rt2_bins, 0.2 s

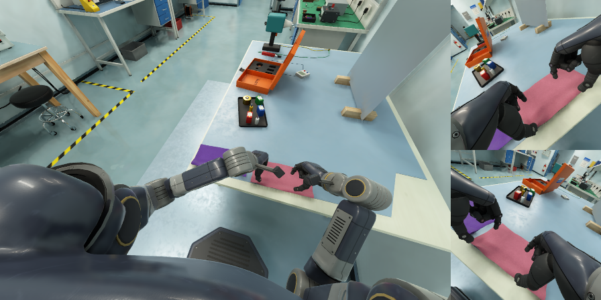R 406 -170 74, -6 26 -96, 98 20 0, 34, tips 15 13 124, 15 80 126, 6 44 74, -10 41 65, -21 39 60. L 405 -44 73, -5 -27 -96, -98 19 0, 34, tips 15 -13 124, 15 -80 125, 6 -43 74, -10 -40 66, -21 -39 59. Base. Camera 100 20 615, 55 16 -82, 28 -96 0

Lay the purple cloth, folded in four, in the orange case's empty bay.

0 126 158 129 140 131 134 165 128 128 128 128 128 128 128 128 128 128 127 129 128 128 128 126 126 131 116 131 122 166 128 128 128 128 128 128 128 128 128 128 128 128 128 128 128 128 128 128
